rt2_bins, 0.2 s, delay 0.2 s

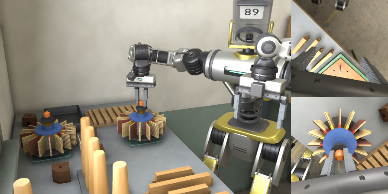R 282 -328 158, 1 0 -100, 43 -90 0, 20. L 368 165 247, 0 0 -100, 0 100 0, 110. Base. Camera 1191 406 585, -74 -58 -32, -62 79 0

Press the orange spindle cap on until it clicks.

0 129 128 133 128 128 128 255 128 128 128 128 128 128 0 128 128 128
